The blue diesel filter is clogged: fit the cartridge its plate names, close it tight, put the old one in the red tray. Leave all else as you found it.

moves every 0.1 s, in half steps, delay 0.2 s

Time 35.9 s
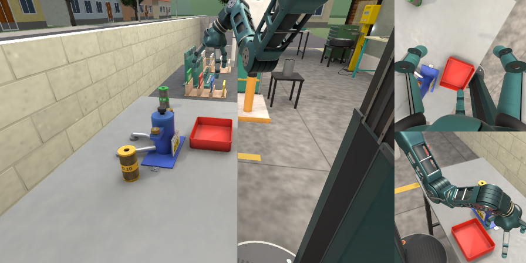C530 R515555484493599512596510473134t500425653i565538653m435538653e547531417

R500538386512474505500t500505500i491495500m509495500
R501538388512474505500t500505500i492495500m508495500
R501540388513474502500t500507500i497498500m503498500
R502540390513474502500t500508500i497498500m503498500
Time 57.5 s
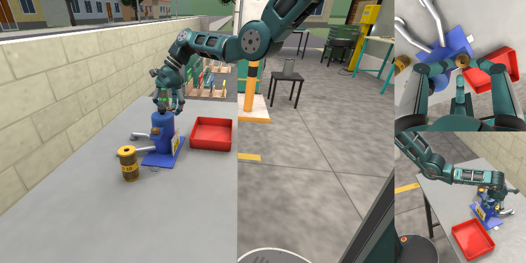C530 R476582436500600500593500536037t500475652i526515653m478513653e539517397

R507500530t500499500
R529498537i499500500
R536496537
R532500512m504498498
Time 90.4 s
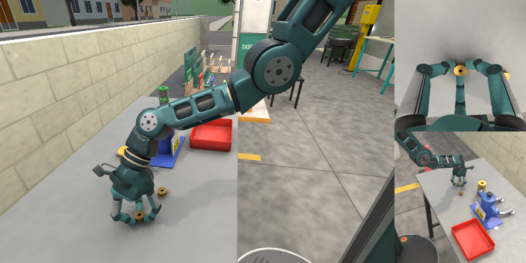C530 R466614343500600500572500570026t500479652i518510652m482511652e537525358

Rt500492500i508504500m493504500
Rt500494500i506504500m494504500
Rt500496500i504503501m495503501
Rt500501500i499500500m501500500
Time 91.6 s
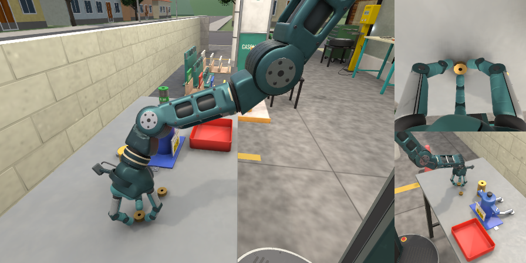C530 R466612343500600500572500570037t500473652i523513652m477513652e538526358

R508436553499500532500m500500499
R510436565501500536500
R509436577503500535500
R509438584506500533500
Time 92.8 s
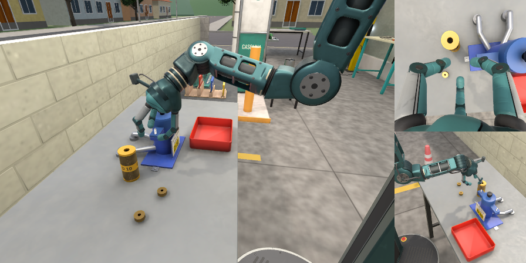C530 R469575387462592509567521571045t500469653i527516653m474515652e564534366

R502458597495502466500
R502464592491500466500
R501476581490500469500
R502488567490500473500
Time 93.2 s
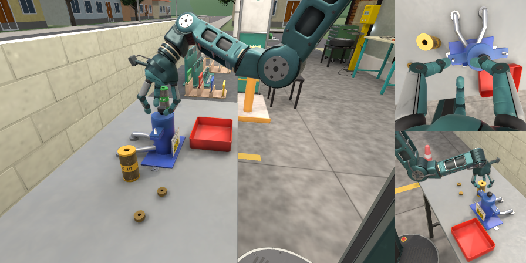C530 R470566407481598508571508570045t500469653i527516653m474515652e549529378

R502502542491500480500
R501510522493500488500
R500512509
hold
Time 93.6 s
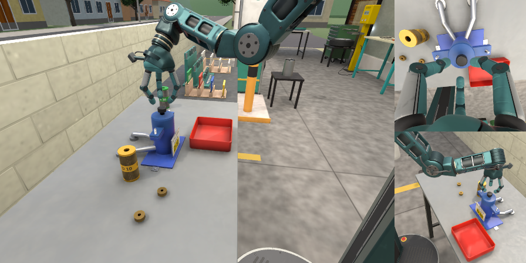C530 R471565419498600500571501570045t500469653i527516653m474515652e537519391

hold
hold
R500518500
R500536500
R500542500
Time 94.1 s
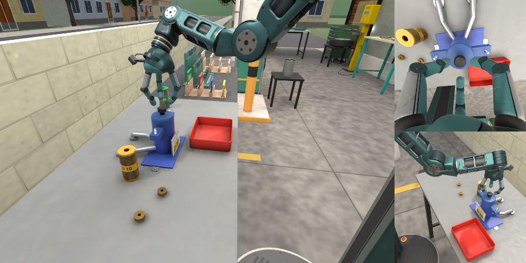C530 R471566420499600500572500570045t500469653i527516653m474515652e536518392

R498534501
R500520500
hold
hold
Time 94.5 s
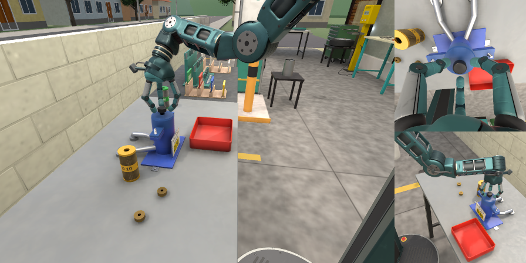C530 R471573420500600500572500570045t500469653i527516653m474515652e536518392

Rt500503500i497498500m502499500
Rt500505500i495497500m504498500
Rt500505500
Rt500505500i495497500m504498500
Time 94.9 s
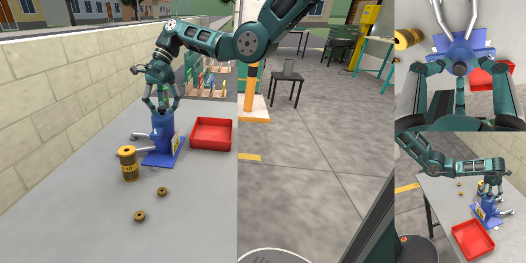C530 R471574420499600500572500570043t500471653i526515653m474515652e536518392

Rt500505500i495497500m504498500
Rt500505500i495497500m504498500
Rt500505500i495497500m504498500
Rt500500499i495497499m504498500
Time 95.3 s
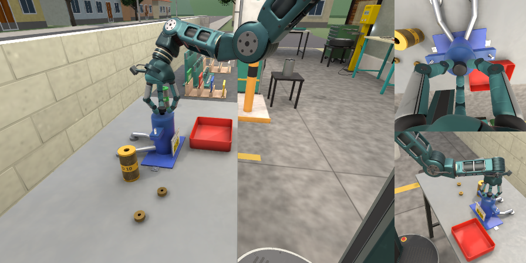C530 R471574420499600500572501570031t500477653i520512653m479512652e536518392

Rt500499499i499500499m504498500
Rm501499500
Rt500511497i489493495m509495496
Rt500517493i480489489m517490490
R500498500t500518493i479488488m518489489
R500484500
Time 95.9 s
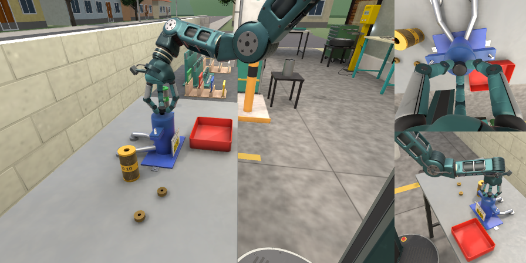C530 R471574420499600500572501570025t500478652i518510652m483510652e536518392

R500468500t500516493
R498452501t500518492i477487487m520489488
R504448498501500502500t500520490i475486484m522487486
R520444482505500509500t500522489i472485482m525486484
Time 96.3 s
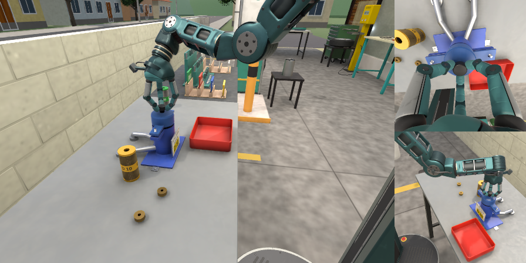C530 R471571420500600500572500570023t500479652i517510652m483510652e536518392

R542454464510500519500
R565482444513500525500
R579508432514500526500i473485482
R584524428511500524500
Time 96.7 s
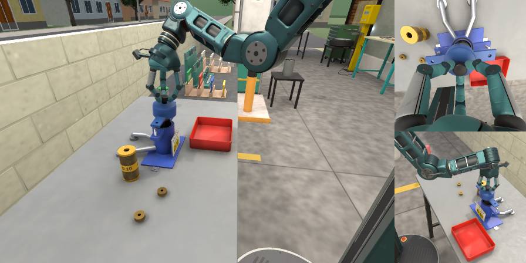C530 R476562415491599505571503570023t500479652i517510652m484510652e542523388

R579536432508500519500
R572550439
R566560442498500501500
R559570445493500492500
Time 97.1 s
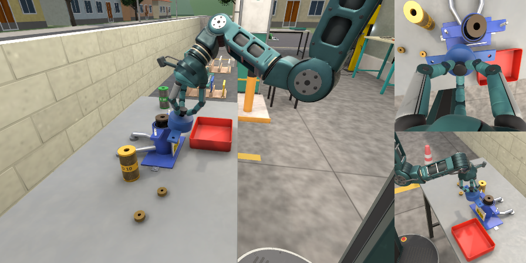C530 R492569401476596511571509570023t500479652i517510652m483510652e565534370

R553578451491500484500
R541584462490500478500
R532584471488500474500t500522488i472485482m524487484
R518574483489500476500i472486482m524487484
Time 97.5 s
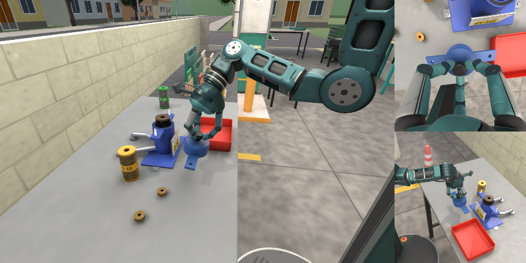C530 R504585391483598507571507570023t500479652i517510652m483510652e578535359

R510558493491500480500i472486482m524487484
R502538499i472486482m524487484
R502528499497500495500t500517492i478489488m519490489
R502512499t500506498i492496497m507496497
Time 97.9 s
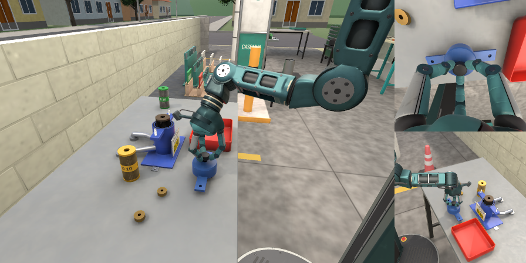C530 R508600387499600501572500570023t500480652i517510652m483510652e576535361

R502502499t500499500i501500500m499500500
Rt500499500
Rt500498500i501501500m499501500
Rt500498500i502501500m498501500
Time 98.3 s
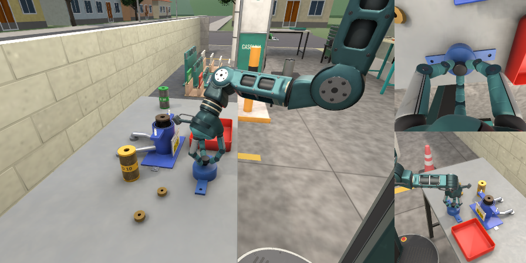C530 R508602387500600500572500570026t500478653i518511653m482510652e574535362

Rt500494500i506503500m495503500
Rt500492500i509505500m491505500
Rt500494500i507504500m493504500
Ri504502500
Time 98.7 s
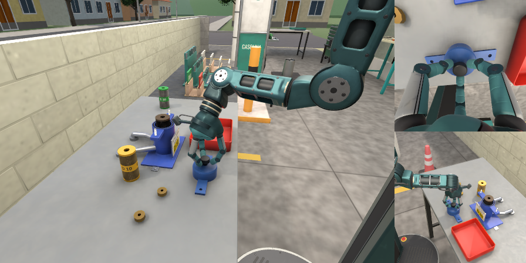C530 R508603387500600500572500570034t500474653i522512653m479512652e574535362

hold
hold
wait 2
R500482500501500502500t500495500i504503500m496503501
R498466501502500504500t500489500i509505500m491505501
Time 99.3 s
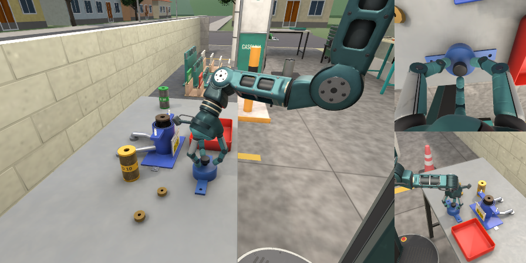C530 R508603387500600500572500570045t500469653i527516653m473516652e574535362

R494456506505500513500i509505500m491505500
R488456511509500525500
R479456520514500534500
R470456530516500534500
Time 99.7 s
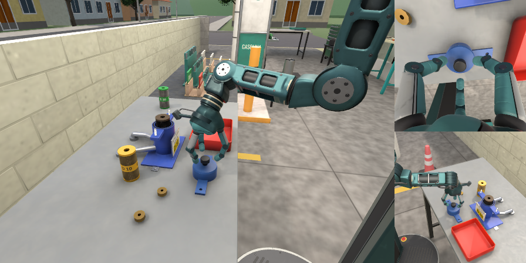C530 R508597388496600502572502570062t500460653i534519653m466519653e576535361

R457456539518500533500
R445454550517500532500
R432454559511500521500
R424456566506502506500
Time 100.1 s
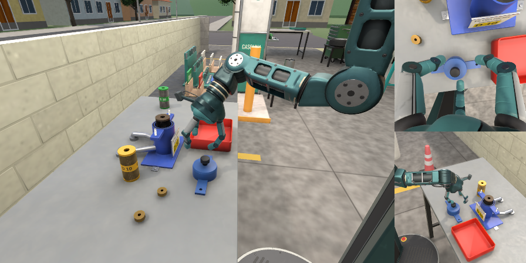C530 R501588394473596512570511570067t500458653i536521653m464521652e580535358

R422462567498502488500
R424468566491500475500
R431474558486500469500
R442480549482500467500
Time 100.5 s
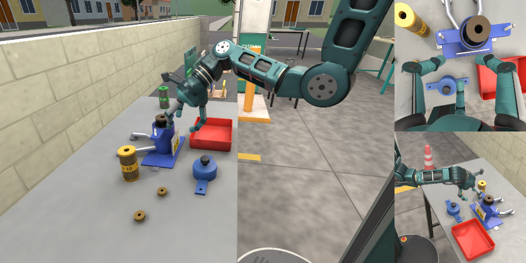C530 R486579406468593516570512571067t500458653i536521653m464521652e568534368

R455488538483500468500
R464494531486500474500
R476502520490500481500
R488506511493500488500
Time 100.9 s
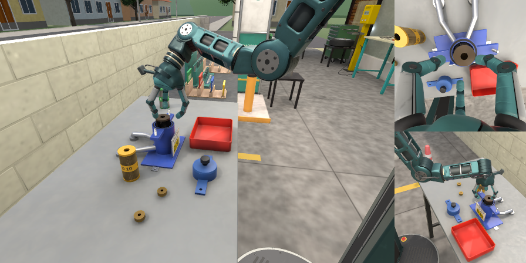C530 R474575417489599506571504570067t500458653i536521653m464521652e545525385

R496506505
R498502501499500498500
R500502500
hold
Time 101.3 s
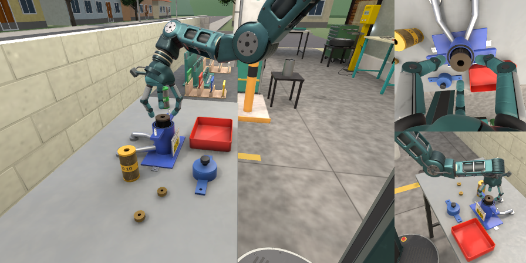C530 R471576420500600500572500570067t500458653i536521653m464521652e536518392

hold
hold
R500512500
R500522500
R500528500
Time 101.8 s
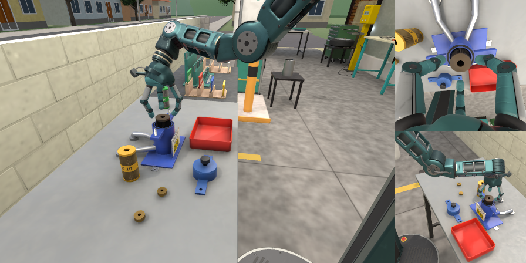C530 R471576420500600500572500570067t500458653i536521653m464521652e536518392

R500528500
R500526500
R500520500
R500512500
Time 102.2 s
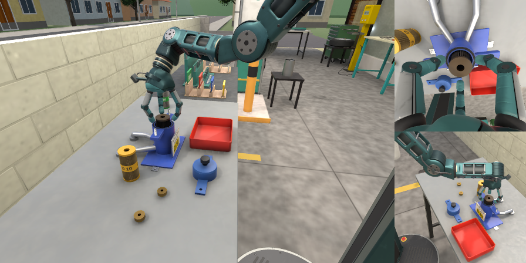C530 R471581420500600500572500570067t500458653i536521653m464521652e536518392

hold
hold
Rt500503500i497498500m502499500
Rt500506500i495497500m504498500
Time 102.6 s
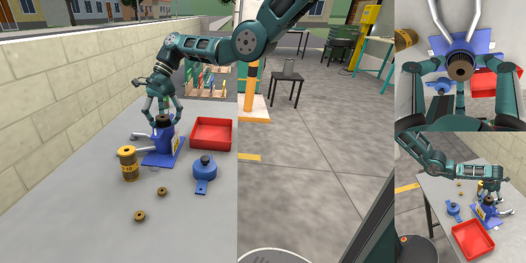C530 R471584420500600500572500570067t500458653i536521653m464521652e536517392

hold
Rt500506500i495497500m504498500
Rt500506500i495497500m504498500
Rt500506500i495497500m504498500
Rt500506500i495497500m504498500
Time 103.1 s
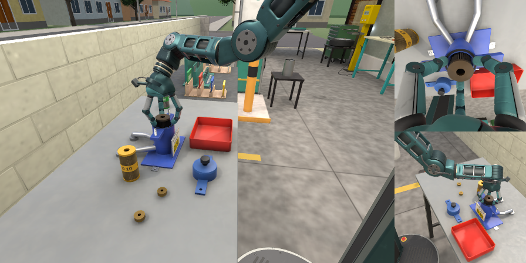C530 R471584420500600500572500570057t500465653i532518653m467519652e536517392

Rt500501499i499499499m504498500
Rt500500499m504498500
Rm504498500
Rm504498500
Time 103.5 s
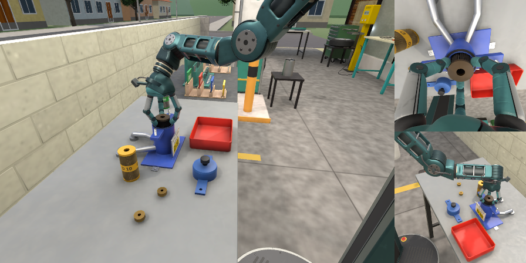C530 R471584420500600500572500570048t500469653i529516653m472516652e536517392

Rt500506499i492495498m506496498
Rt500517494i479488491m518489491
Rt500526489i469482483m529483483
R500496500t500527487i467481481m531482481
R500478500
R500458500
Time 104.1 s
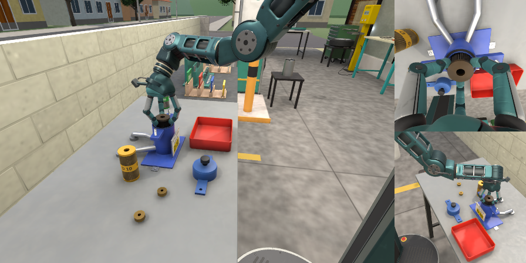C530 R471584420500600500572500570043t500470652i527516652m475514652e536517392

R498440501t500526488
R500432500
R500420500
R506430499
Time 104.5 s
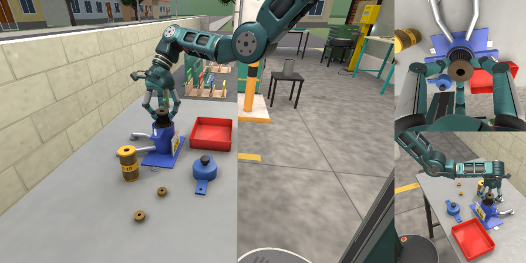C530 R471577420500600500572500570043t500470652i527515652m475514652e536518392

R505440502500502500500
R514446509499506498500
R542458523499510498500
R574476540500514500500
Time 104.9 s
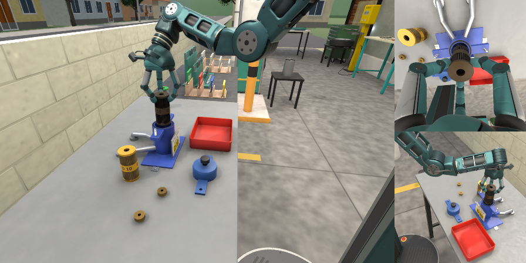C530 R472563420499600500572500569043t500470652i527515652m475514652e536518392

R593506546500516500500
R594526547500516500500
R591540546499516498500
R586548547499516498500
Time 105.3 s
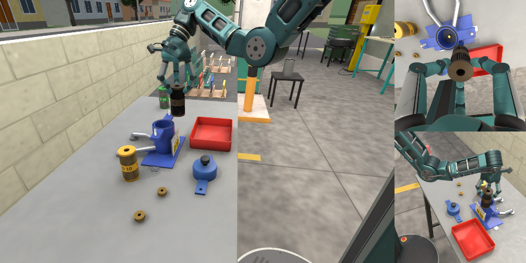C530 R487560428499600500579500561043t500470652i527515652m475514652e543521393

R583552544501516497500
R581554540502516499500
R574550535502516499500
R562544530500512500500
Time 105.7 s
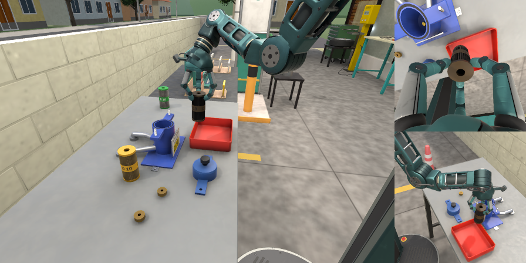C530 R504570437500600500585500552043t500470652i527515652m475514652e554525393

R541534521500508500500
R524524514500506500500
R510514506
hold
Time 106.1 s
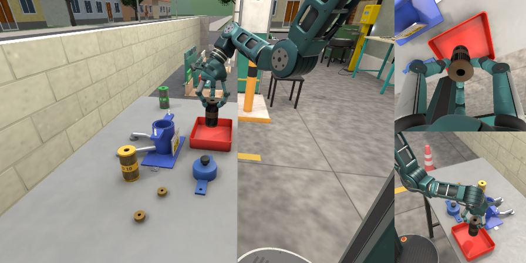C530 R516578443500600499589501545043t500470652i527515652m475514652e561527392

R500500500502500499500
hold
hold
R501520497
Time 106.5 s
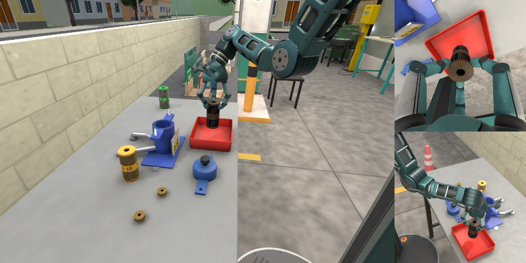C530 R516579443500600500590500544043t500470652i527515652m475514652e562528392

R501542497501500502500
R501556497
R500554500
R500542500
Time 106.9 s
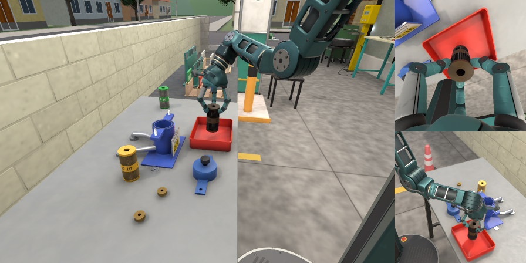C530 R517585443499600500590500544043t500470652i527515652m475514652e562528391

R500530500t500520492i475485488m524486488
Rt500507498i491494497m509495497
R500504500t500499500i501500500m499500500
Rt500499500
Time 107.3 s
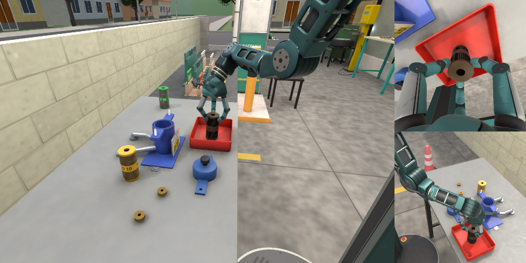C530 R516593443499600501590500544043t500470652i527516652m475514652e562528392

Rt500499500i501501500m499501500
Rt500498500i501501500m498501500
Rt500494500i504503500m494503500
Rt500489500i509505500m490506500
Rt500492500i507504500m492505500
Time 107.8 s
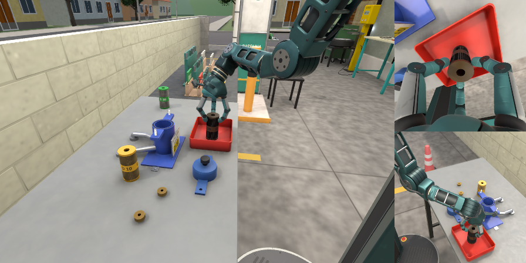C530 R517593443499600501590500544050t500467652i530517652m473516652e562528392

Rt500496500i504502500
hold
hold
R500482500
R496464497501500502500
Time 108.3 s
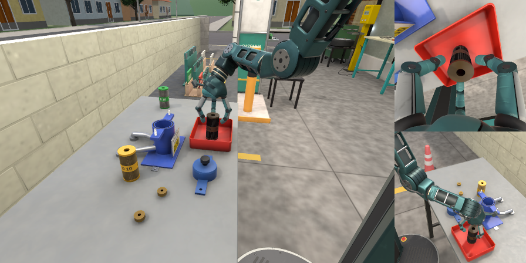C530 R517593443499600501590500544068t500458652i537521652m464521652e562528392

R488450486511498508500
R473446471519496515500
R456450451523496522500
R439462437523496526500
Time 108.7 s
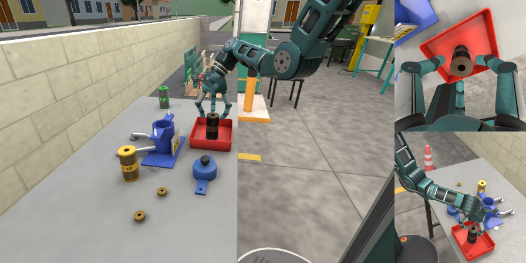C530 R515587442497600503590501544068t500458652i537521652m464521652e563529389

R428474430520494528500
R424482427517494527500
R422490426512494526500
R422496426504494520500
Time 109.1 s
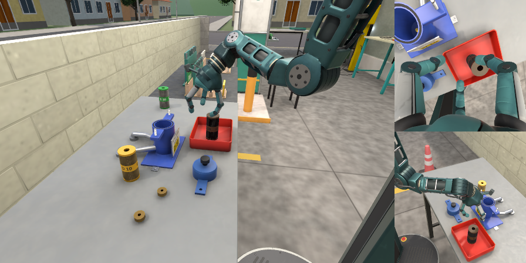C530 R504579431480596519587509548068t500458652i537521652m464521652e567533375

R420498427497492515500
R420500427493492508500
R418502428489492501500
R418506428487492493500
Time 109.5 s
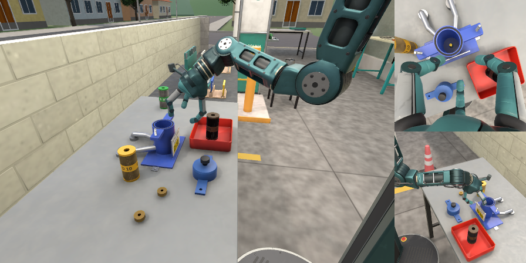C530 R487577416466591522583519553068t500458652i537521652m464521652e569535368

R419508430485494485500
R418510428484494479500
R417512431485494472500
R421514433486494469500
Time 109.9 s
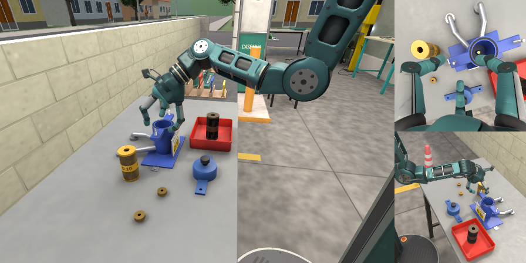C530 R470578401469594513581519555068t500458652i537521652m464521652e560533370

R433516443488496470500
R446518454492496473500
R465516469496498480500
R481512481496498488500
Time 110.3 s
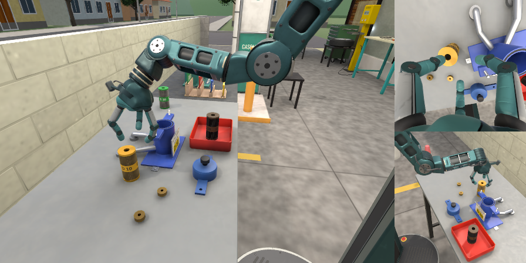C530 R455581387489599503582508556068t500458652i537521652m464521652e538525374

R493510492497500495500
hold
R500502500500500500500
hold
